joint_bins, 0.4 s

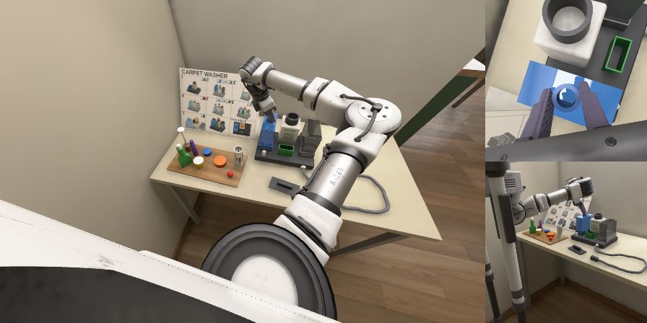R joints 30 103 -94 91 -100 97 116, 824 68 940, 24 -36 -90, -83 -56 0, 31. Torso joints 596. Base. Camera 242 21 1379, 58 17 -80, 28 -96 0

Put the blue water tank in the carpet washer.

128 127 127 128 127 127 128 103 128 128 128 128
